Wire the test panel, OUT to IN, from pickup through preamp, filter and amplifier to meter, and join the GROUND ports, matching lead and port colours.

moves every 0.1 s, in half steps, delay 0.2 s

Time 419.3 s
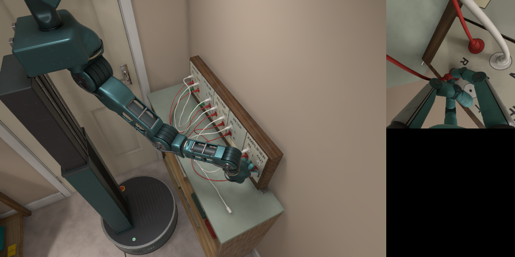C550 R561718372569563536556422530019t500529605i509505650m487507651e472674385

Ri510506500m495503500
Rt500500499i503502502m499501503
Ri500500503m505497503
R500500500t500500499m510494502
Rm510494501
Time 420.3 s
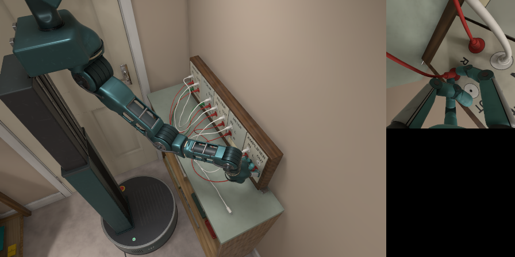C550 R561718372569563536556422530027t500529605i518510651m487508652e472674385

R497500497m501499502
R483502492500504500500m505497502
R473506488499506503500m504498502
R467508486499508503500m501499501
R472506486498508501500i499500501m499500500
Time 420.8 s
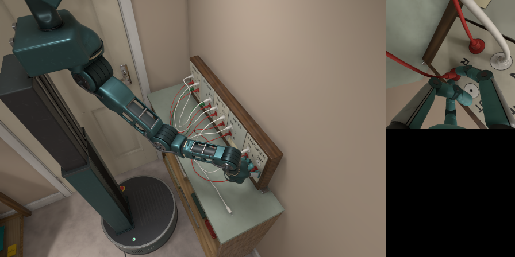C550 R560718372569563535556422529030t500529606i518510652m482510652e471675385

R483504492
hold
hold
hold
hold
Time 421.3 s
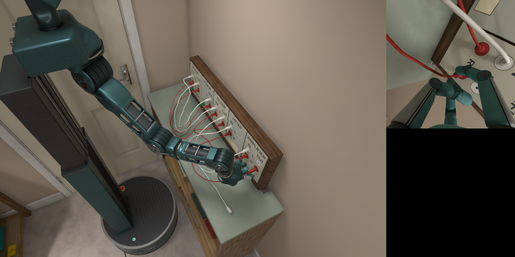C550 R555720369570564531558423527029t500529606i517510653m483510653e466679385

Ri487493497m513493497
hold
hold
Ri491495497m508495497
Ri487492494m512493494
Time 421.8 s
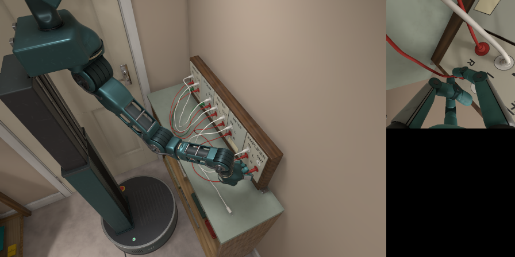C550 R555720369570564531558423527017t500529606i510506652m491505652e466679385

Ri485491493m516491491
Rt500500499i484491491m518490489
Ri482489488m519489487
Ri480489486m520489486
hold
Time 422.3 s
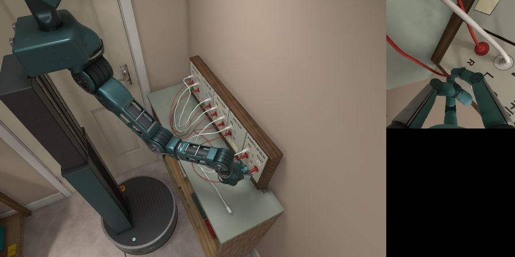C550 R555719369570564531558423527016t500529606i508505653m492505653e466679385

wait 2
R505498502
R511496506
R517494508
R523494512t500500501i495497496m506497496
R528494514t500500499i491495494m509495494
R531496515i488493492m513493492
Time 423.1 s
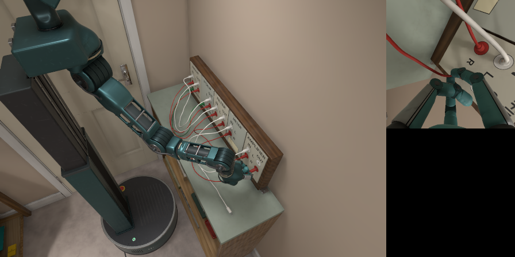C550 R555719369569565531559424527015t500529606i508505652m492505652e468678385

R525498513i484491490m516491489
R523498512i483490490m517490489
R517500508t500500501m517490490
R511500504
R505502502
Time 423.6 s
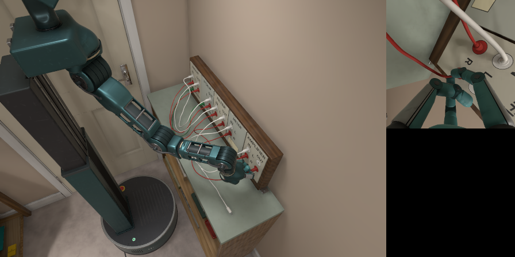C550 R556719370569565531559424527015t500529604i508505651m492505651e469677385

R500502500
hold
Rt500500501i494497497m506497497
Rt500500499i491495495m510495495
Ri487492493m513492493
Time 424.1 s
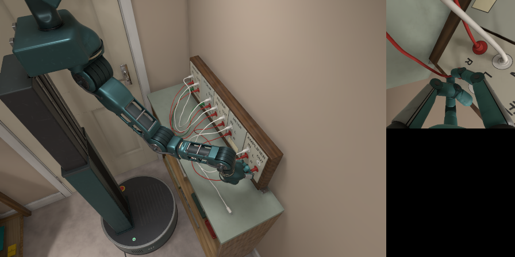C550 R556719370570564531558423527016t500529606i508505652m492505652e468678385

Ri497498496m503498496
Ri503501497m497502497
Rt500500501i509505499m491505499
Ri510506499m490506499
Rt500500502i508505502m492505502
Ri500500502m500500502
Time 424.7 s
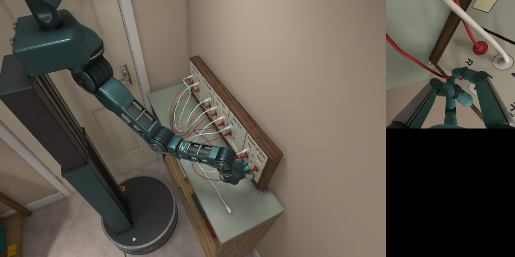C550 R556719370570564531558423527021t500529605i512507650m488507650e468678385

Ri496498502m504498502
hold
hold
hold
R489482496
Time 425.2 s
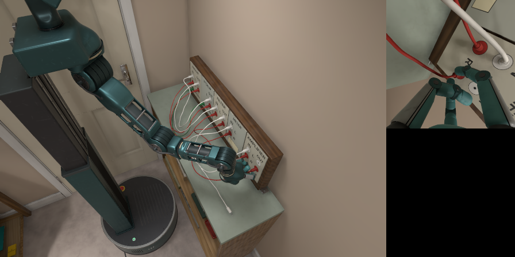C550 R556719370570564531558423527026t500529607i515509652m485509652e468678385

R477466488500502500500
R469462466500514500500
R465470446500528500500
R464494431500544500500
R466518430502552499500
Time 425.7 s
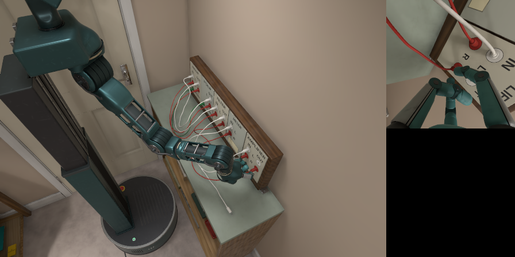C550 R552713365572564526560423523025t500529607i514508652m486508652e464680384

R464546439502556499500
R461562452500558500500
R457574462500558500500
R455578468500558500500
R459580472500552500500
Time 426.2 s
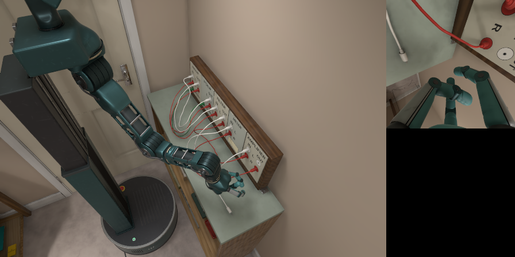C550 R542722349576564491564423493025t500529607i514508652m486508652e454688387

R468578477500542500500
R480566485500526500500
R490550493
R497526499
hold
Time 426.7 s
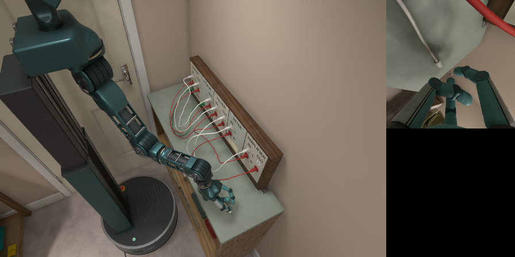C550 R534739342569564466557423471025t500529607i514508652m486508652e448692391

hold
R500498500500502500500
hold
hold
R501500502500506500500
